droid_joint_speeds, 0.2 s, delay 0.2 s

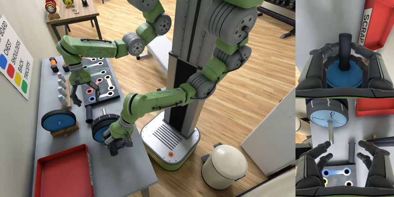R joints 14 -33 86 59 74 -133 70, 476 -190 150, 18 38 -91, 90 -44 -1, 69, tips 19 -42 146, 18 42 146, -18 42 146, -18 -43 147. L joints -17 -30 62 76 156 93 -34, 518 45 81, 45 -21 -87, 80 -34 50, 23, tips 19 20 145, 18 -19 145, -18 -19 145, -18 20 146. Torso joints 745. Base. Camera 611 383 731, -45 -48 -75, -71 70 -3

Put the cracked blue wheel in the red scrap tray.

[0.20, -0.11, -0.44, 0.28, 0.54, 0.34, -0.47, 0.45, 0.000, 0.000, 0.000, 0.000, 0.000, 0.000, 0.000, 0.000, 0.000, 0.000, 0.000, 0.000, 0.00, -0.09, 0.18, -0.10, 0.01, -0.02, 0.01, 0.93, 0.000, 0.000, 0.000, 0.000, 0.000, 0.000, 0.000, 0.000, 0.000, 0.000, 0.000, 0.000, -0.014, 0.000, 0.000, 0.00]
